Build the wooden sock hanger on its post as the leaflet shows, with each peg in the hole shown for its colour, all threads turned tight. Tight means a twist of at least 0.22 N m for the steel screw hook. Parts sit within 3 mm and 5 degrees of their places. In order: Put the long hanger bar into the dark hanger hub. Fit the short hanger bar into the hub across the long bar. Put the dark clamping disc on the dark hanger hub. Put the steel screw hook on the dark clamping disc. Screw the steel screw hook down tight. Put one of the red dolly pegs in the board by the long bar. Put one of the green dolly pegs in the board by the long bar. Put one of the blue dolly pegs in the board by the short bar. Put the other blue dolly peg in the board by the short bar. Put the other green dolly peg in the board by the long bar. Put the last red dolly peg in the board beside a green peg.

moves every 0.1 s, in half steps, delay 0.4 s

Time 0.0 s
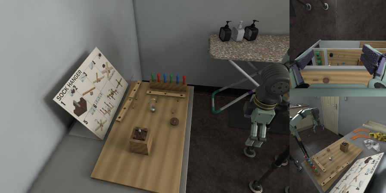C544 R588652352500600500476500403120e674616340

hold
B501502501
B505506503
B511512505
B517518508
B522524511
B527529513
B530533515
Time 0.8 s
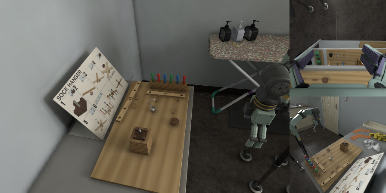C544 R586652349500600500477500403120e672616338

B533537516
B535540518
B538543519
B539544520
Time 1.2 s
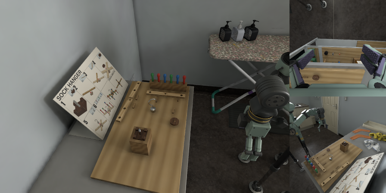C544 R577652338500600500480500402120e665616331

B539543519
B538543520
B537541519
B535539518
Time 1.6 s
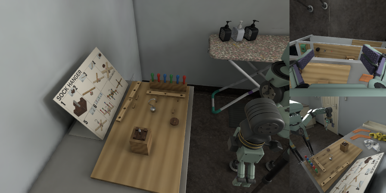C544 R562652316500600500485500401120e651616315

B532536516
B529532514
B525527512
B520522510
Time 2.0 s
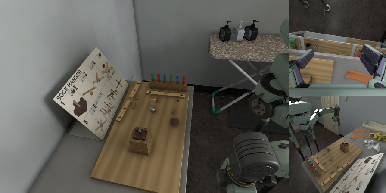C544 R547652291500600500492500400120e633616293

B515517508
B510511505
hold
hold
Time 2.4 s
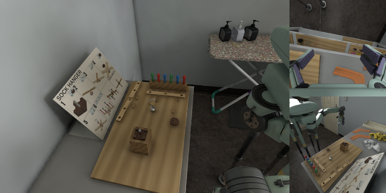C544 R538652276500600500495500400120e625616281

hold
hold
hold
hold
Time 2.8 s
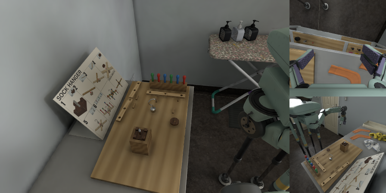C544 R536652272500600500496500400120e622616278

hold
R500478502
R496456507500498500460
R484434527500492500460e471476502
R472432549500486500460e454484496
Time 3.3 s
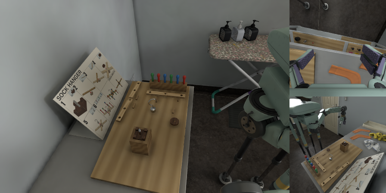C544 R536652272500600500496500400120e623616278

R458450575500482500460e444486495
R451476589500478500460e437488496
R447494595500476500460e431492495
R445498598500474500460e423496495
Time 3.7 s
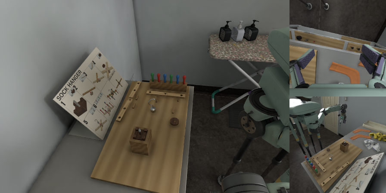C544 R535644274500600500499500400115e620613278

R444500600502474500465e418498498
R445500598502474500500e415498503
R444502600502474500500e410498508
R445502598500476500500e407498513
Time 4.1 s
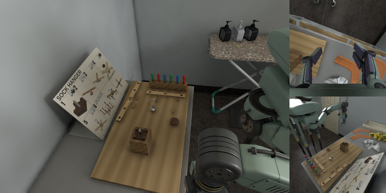C544 R525637291500600499514499401080e607611277

R445500598500476500500e413486523
R447500597502474500500e418484528
R447500599502474502500e412490533
R445500598502474502500e413488540
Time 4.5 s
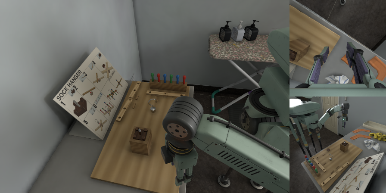C544 R512637315500600500535500406045e584610279

R445500596500474500500e423476550
R447502597500476500500e429470558
R445504598502476502500e421490558
R445508596502474502500e417506557
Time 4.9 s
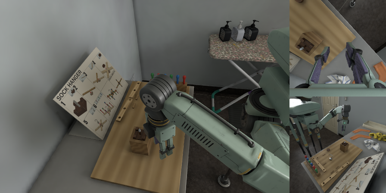C544 R500637336500600500551500414045e566606286

R446516594502474502500
R447520595502476502500e426512563
R447526597500476502500e423524568
R448532593500476502500
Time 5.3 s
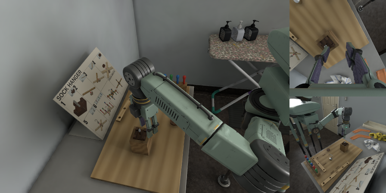C544 R489638356501600500566499425045e549603299

R446534592502476502500
R446536592502476502500
R446538592502476502500e453510581
R446540592500476502500
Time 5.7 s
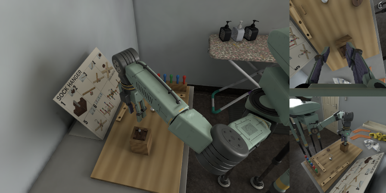C544 R478642376501600499579499438045e533606313

R449542589500476502500
R453548581502478502500
R464560559502484502500
R475570539502490502500e481530530
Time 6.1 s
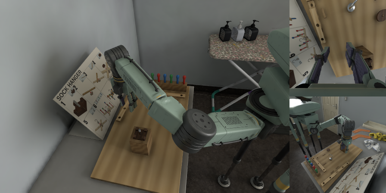C544 R466650396501600500588499453045e522609331

R485564519502494502500
R494550507
R498528500
hold
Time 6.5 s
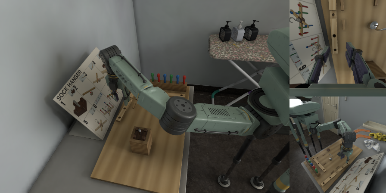C544 R458661411501600500594499466045e516616344

hold
hold
R502522498500500500491
R504544499
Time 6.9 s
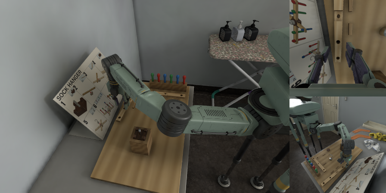C544 R457669413500600500595500468045e515618344

R502552500
R500544500e495516497
R500528500e498506498
hold
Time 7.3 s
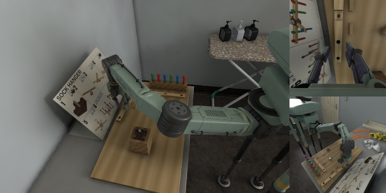C544 R457672413500600500595500467041e514621343

hold
R500500500500500500463
hold
hold
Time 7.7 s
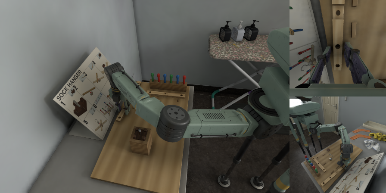C544 R457680413500600500595500467036e514623342

hold
hold
hold
hold
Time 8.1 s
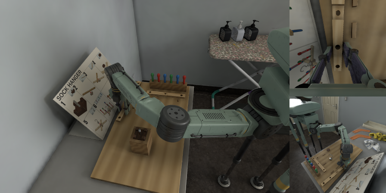C544 R457680413500600500595500467028e514623342

hold
hold
hold
R500478498
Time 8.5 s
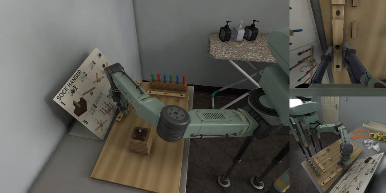C544 R457680413500600500595500467023e514623342

R501456494
R509440469
R517438442500498500500
R524438421500496498500e531462435
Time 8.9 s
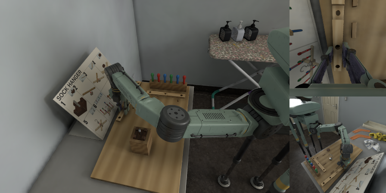C544 R457680413500600500595500467023e514623342

R527440416500496498500e536464432
R528440412500496498500e540466431
R528442414e544470434
R527442410498496498500e544470440
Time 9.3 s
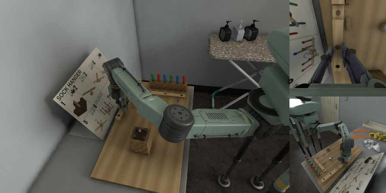C544 R459669407499600500595501468023e516618337

R529446408498496498500e549474439
R530450406500496500500e551478440
R530458404500496500500e553484438
R529468402500496498500e555490441
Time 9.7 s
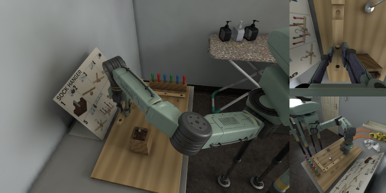C544 R465657389499600500595501470023e525611323

R532476398500496498500
R531484400500496498500
R527492410498496498500
R519502435498496498500e539504466
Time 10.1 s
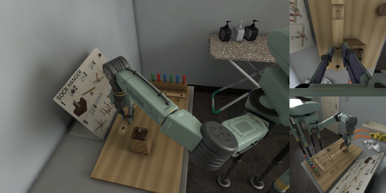C544 R472646367499600500596501473023e539605306

R514508456e528502476
R507506479
R502504492500500500500
hold
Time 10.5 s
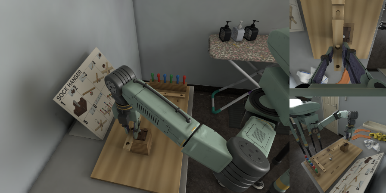C544 R477643349500600500597500476023e547606298

hold
R497500487
R493502476
R493504470
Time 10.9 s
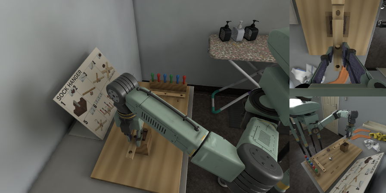C544 R479644343500600500597500477023e551607294

R494504474
R497510485
R499518496
R500524500
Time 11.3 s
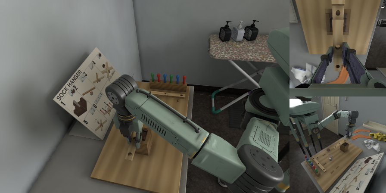C544 R478644340500600500597500477023e552608293

R500526500
R500528500e504508493
R500526500
R500516500
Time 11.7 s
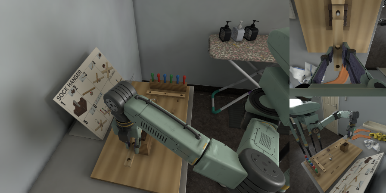C544 R478647337500600500597500477023e552609292

hold
R500500500
hold
hold
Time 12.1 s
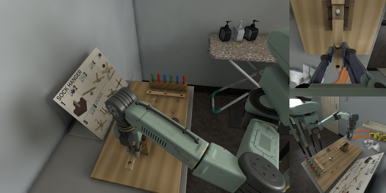C544 R478652337500600500597500477023e552611291

R500506500
R500512500
R500510500
R500504500
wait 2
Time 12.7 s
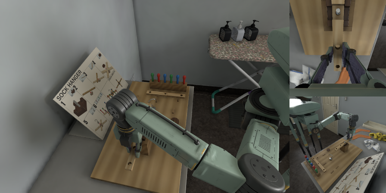C544 R478654337500600500597500477023e552612290

R500502500500500500515
hold
hold
hold
hold
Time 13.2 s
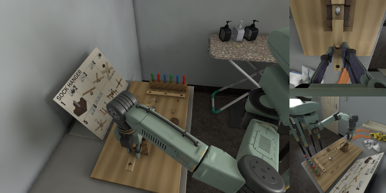C544 R478655337500600500597500477023e552613290

hold
hold
hold
R500478500
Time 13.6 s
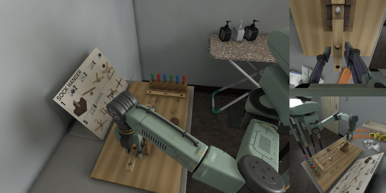C544 R478655337500600500597500477038e552613290

R501456504500502500500
R509440525500512500500
R518442547500522500500e492468525
R525462569500530500500
R529486580500534500500
R530500585500538500500
